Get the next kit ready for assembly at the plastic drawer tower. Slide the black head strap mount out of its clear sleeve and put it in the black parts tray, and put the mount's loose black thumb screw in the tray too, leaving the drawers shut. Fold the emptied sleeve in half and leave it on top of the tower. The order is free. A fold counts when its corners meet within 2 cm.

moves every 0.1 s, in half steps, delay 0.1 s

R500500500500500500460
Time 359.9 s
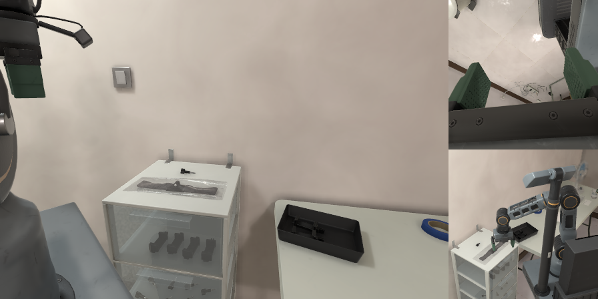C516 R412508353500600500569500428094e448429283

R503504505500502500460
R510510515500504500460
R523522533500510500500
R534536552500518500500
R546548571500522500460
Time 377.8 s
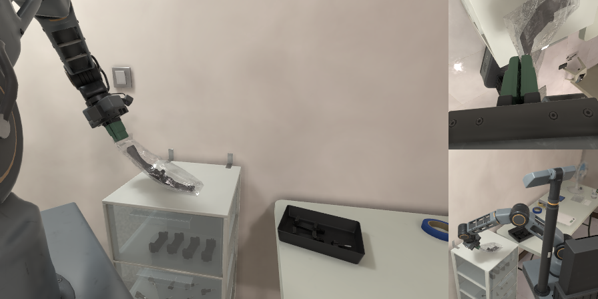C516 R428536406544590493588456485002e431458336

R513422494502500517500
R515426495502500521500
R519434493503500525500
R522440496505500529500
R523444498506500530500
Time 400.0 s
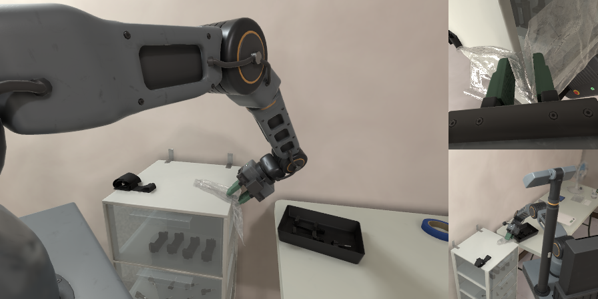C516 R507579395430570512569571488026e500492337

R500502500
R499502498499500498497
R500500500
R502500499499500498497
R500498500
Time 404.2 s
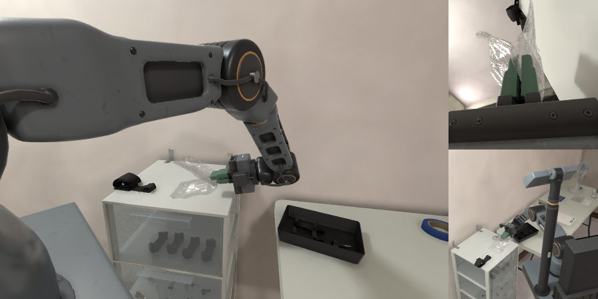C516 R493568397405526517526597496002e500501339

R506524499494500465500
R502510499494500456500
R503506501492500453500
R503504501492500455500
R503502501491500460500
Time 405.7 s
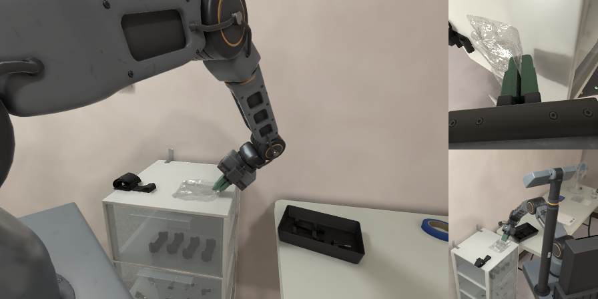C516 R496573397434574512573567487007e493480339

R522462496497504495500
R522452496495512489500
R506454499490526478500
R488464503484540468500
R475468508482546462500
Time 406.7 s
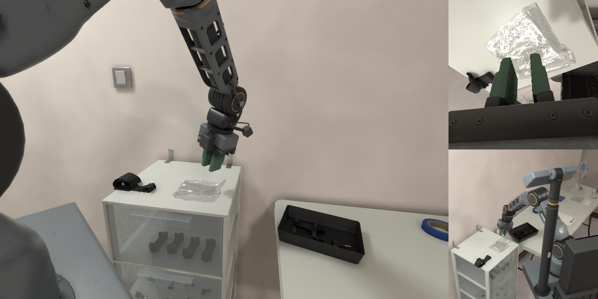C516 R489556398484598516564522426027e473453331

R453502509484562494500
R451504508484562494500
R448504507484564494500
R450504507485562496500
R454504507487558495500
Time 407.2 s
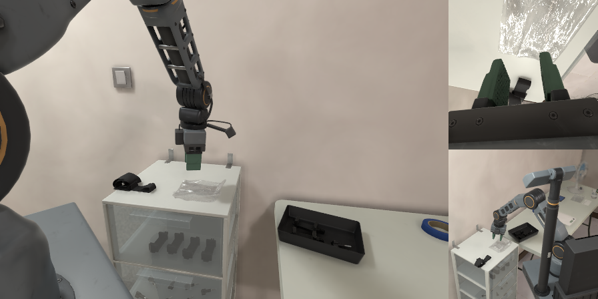C516 R476557400496600507513507401040e463453334

R461504506488550495500
R473504504492536497500
R484502503495522498500
R492500502497510499500
hold
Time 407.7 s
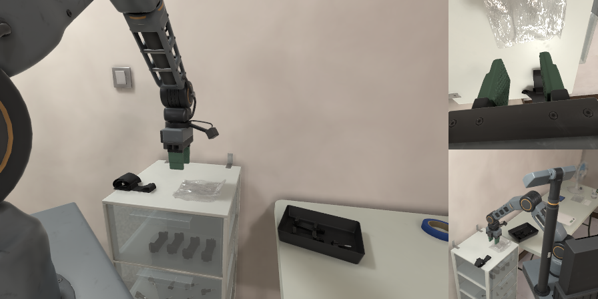C516 R469558401501600500483500401040e459455336

hold
hold
R506508495503500501482
R513520489507500501500
R518532487511502499500
R518540487513500498500
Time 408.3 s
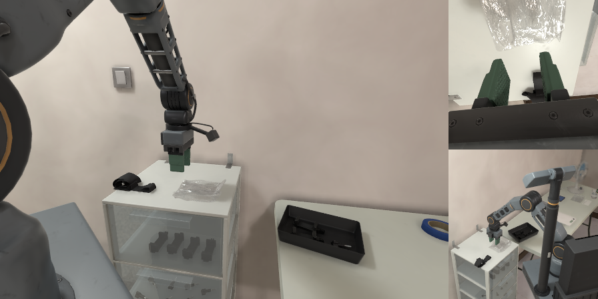C516 R471561400500600504483504401038e461455336

R514542489508500498500
R508540494504500498500
R503538496
R500536500
R500532500
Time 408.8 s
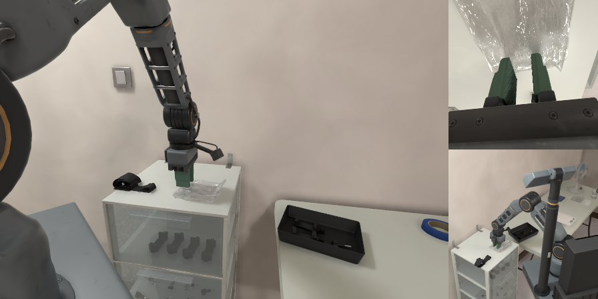C516 R473572398501600509483509402022e462459339

R500526500
R500514500
R500506500500500500539
R500504504
R501502511
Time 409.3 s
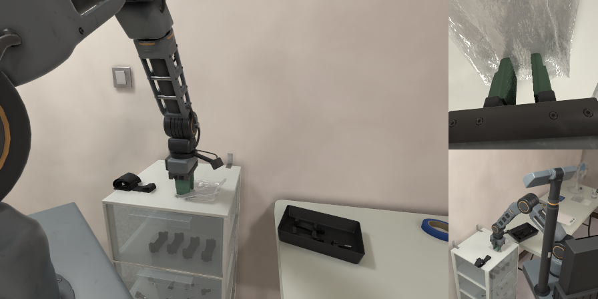C516 R473576398502600509483509402022e463462341

R503502514
R503502514
R503502514
R502502513
R502504508
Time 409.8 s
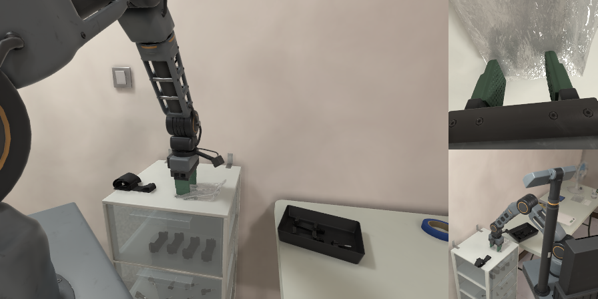C516 R474576402502600509483509402060e463464342

R499502503
R500496500
R500486500
R500466500
R500450500
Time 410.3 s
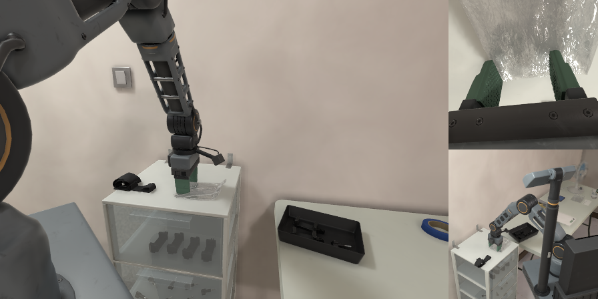C516 R474574403502600508483509402061e463462341

R500444500
R500446500
R500460500
R500476500
R500490500
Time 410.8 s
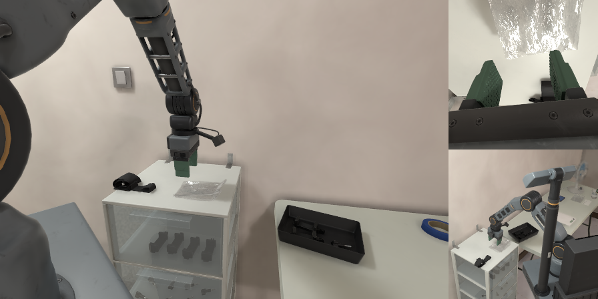C516 R474561403502600509483509402061e462455336

hold
hold
R496502502498492501496
R493504499495482504500
R486510498491468509500
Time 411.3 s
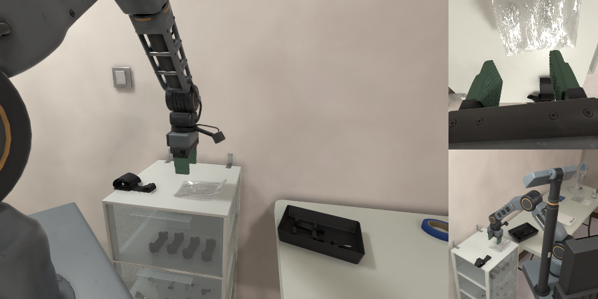C516 R473560403500600507490507401057e462456336

R483516497487456511500
R483518497487452511500
R486518498489460510500
R488526499494478505500
R491536500496492502500
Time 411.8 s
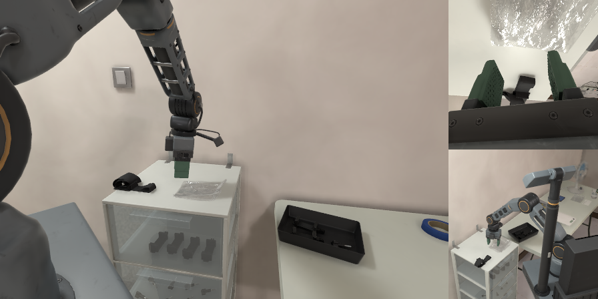C516 R469566402491599495524498403057e462462341

R496540500
R500540500
R502534499
R500526500
R500516500
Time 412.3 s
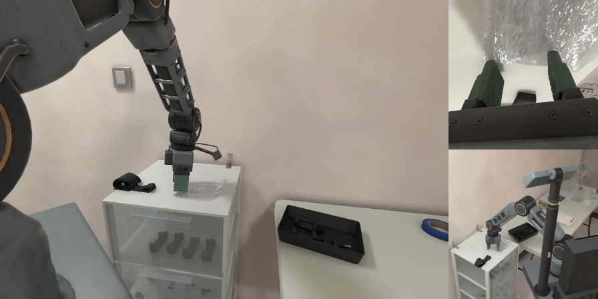C516 R468575402491599495525497403057e463467345

R500506500501500502494
R500502500
R499502503500500500490
R498502505
R498502505500500500490
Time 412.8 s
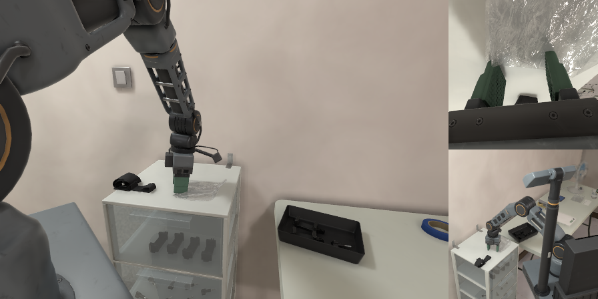C516 R468576403490599495525498403047e463468345

R498502505
R498502505
hold
R500500500
R500494500
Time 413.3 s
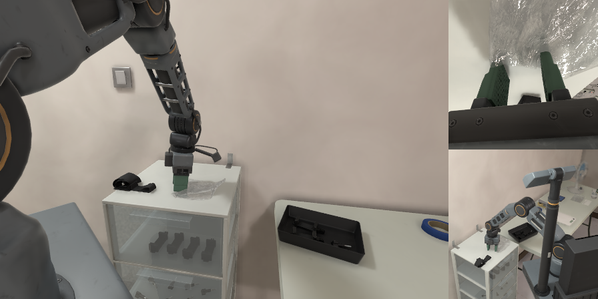C516 R468576404490599496525498403042e462469346

R500482500
R500464500
R502452499
R501444502
R500446500
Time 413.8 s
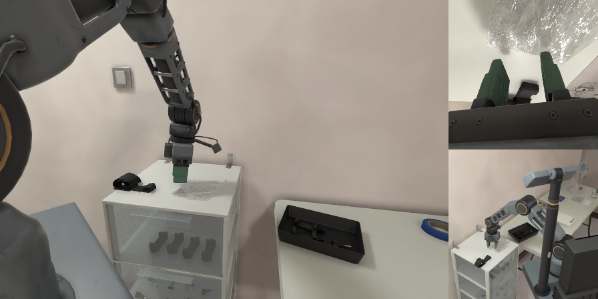C516 R468566404490599496525498403042e462463342

R499460498
R500476500
hold
R500498500
hold
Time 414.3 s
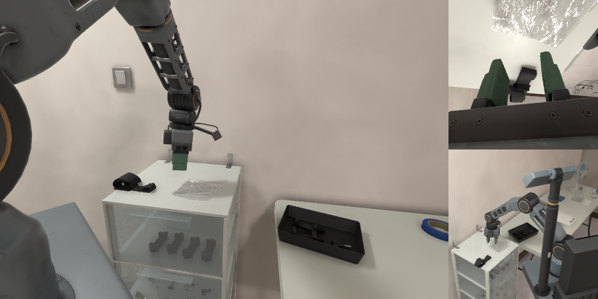C516 R468560404490599495525498403042e461460340

hold
R500486500
R498470501500500500533
R488448499499504498500
R470436499499508498500
R437464498500520496500
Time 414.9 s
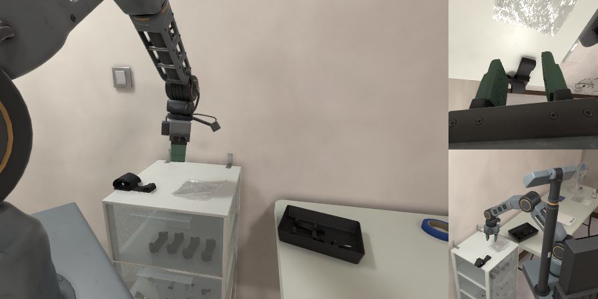C516 R465550404491599495522498402053e459455336

R408504498501534493500
R396530497503538492500
R399534498503536492500
R405534497501534493500
R414530497502530495500
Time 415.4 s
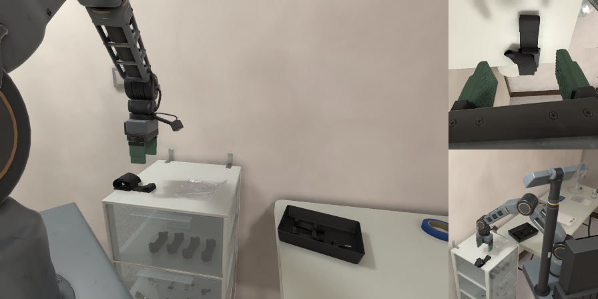C516 R439556403498600499489499401075e446455337

R439522498503522496500
R463514498501514497500
R484506499
hold
hold
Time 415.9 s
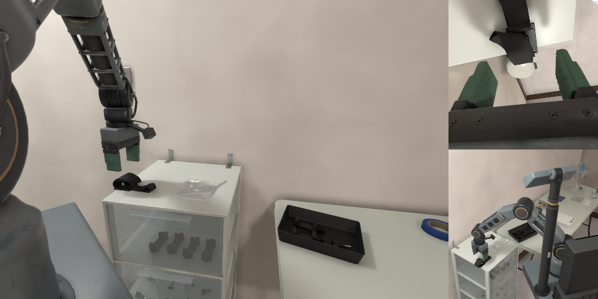C516 R429559403500600500478500402075e440457338

hold
R500502500502500504517
R500508500502500508500
R498514501503500516500
R498520501504498522500
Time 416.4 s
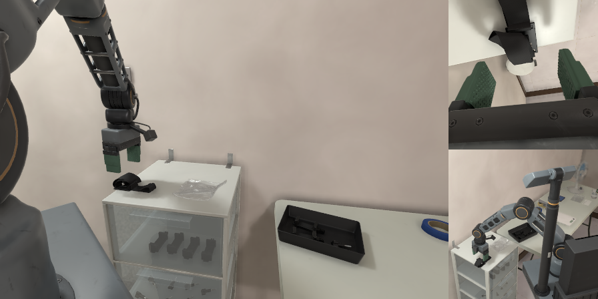C516 R429561403493600501478500402089e442457338

R498524501507498528500
R496528502506498530500
R496526502505498524500
R496524500504500518500
R494530501
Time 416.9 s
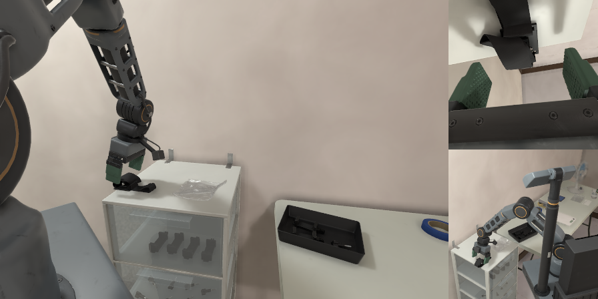C516 R428567403471595506479500402092e447460341

R492536502
R492532502
R494524501
R496514500
hold
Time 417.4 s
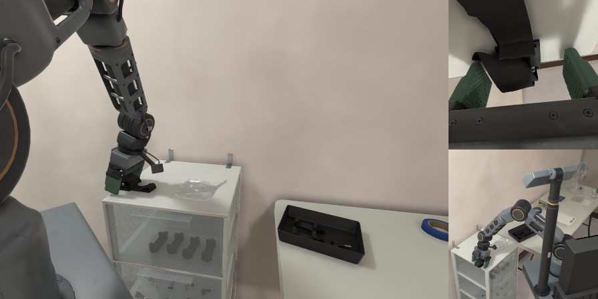C516 R426575404470595506479500402092e446465344

hold
R502498499500500500460
R502500499500500500460
R500500500500500500460
R500500500500500500460
R500500500500500500460
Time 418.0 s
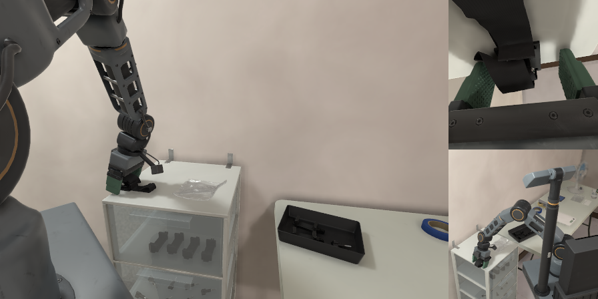C516 R426575404470595506479500402073e446465344

R500500500500500500460
R500500500500500500460
R500498500500500500460
R500498500500500500460
R500500500500500500460
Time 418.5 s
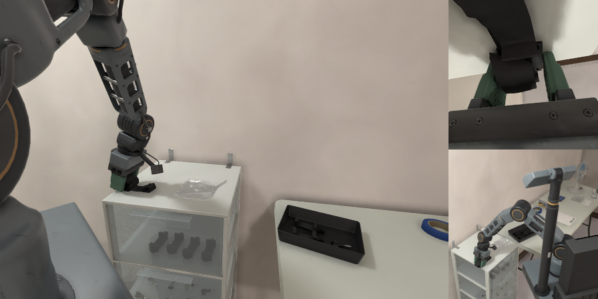C516 R426575404470595506479500402043e446465344

R500500500500500500490
R502500499500500500490
R502500499500500500490
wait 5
R500490500
R501480497
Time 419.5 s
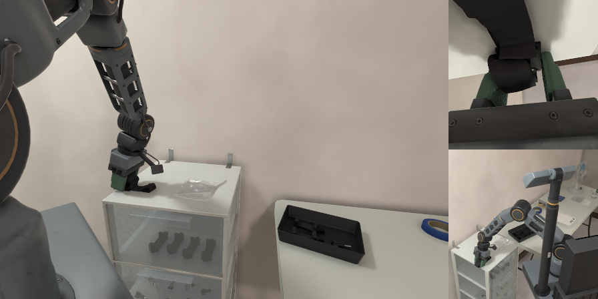C516 R426575404470595506479500402043e446464344

R502462495
R502444490
R503420488
R506404484
R511392477
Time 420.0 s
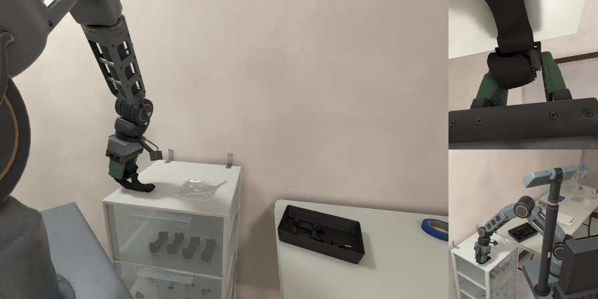C516 R427559401470595507479500402043e447453335

R518388464500502500500
R529396446503518501500
R542410431505536502500
R557428421507544501500
R572446418507546501500
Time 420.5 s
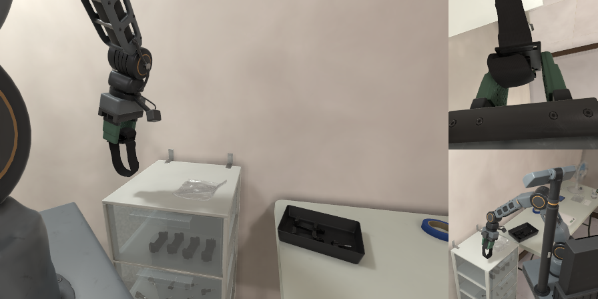C516 R435532387471595515462503408043e451435308

R589466428506546499500
R605482442504544500500
R619496457504540500500
R626504466506538499500
R628508471506538499500
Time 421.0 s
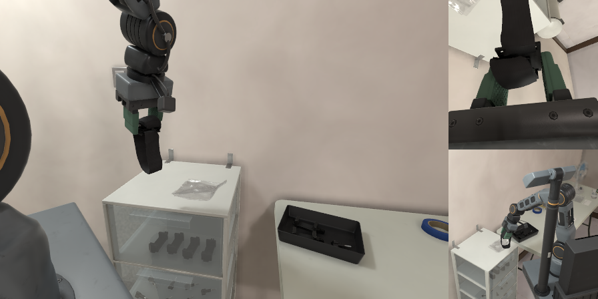C516 R462526371480593531429508430043e454430289

R626510472506540499500
R628512475506540499500
R630512479506538499500
R631514485506538499500
R630516492506540499500
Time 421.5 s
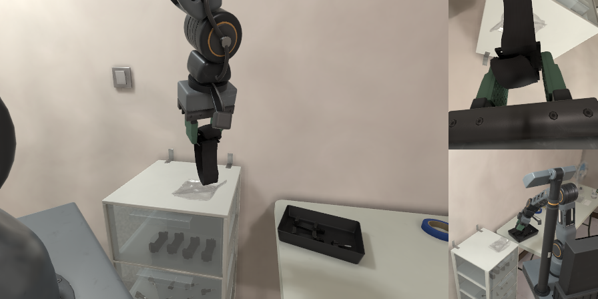C516 R496528364492590542409511461043e461431291

R631518501506542499500
R631520509506542499500
R629524519506542499500
R627526527506540499500
R624528535506540499500
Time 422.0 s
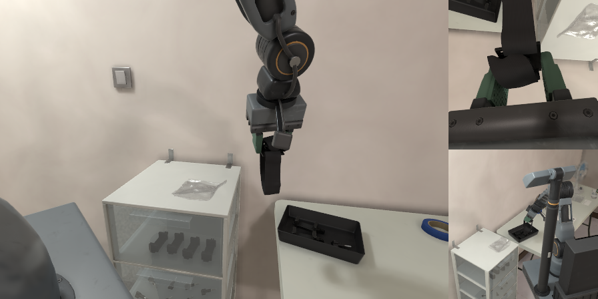C516 R531533366509588547401511498043e478438301

R623528542506540499500
R619530549506540499500
R616530550508540498500
R606528549508536498500
R597526544506532499500
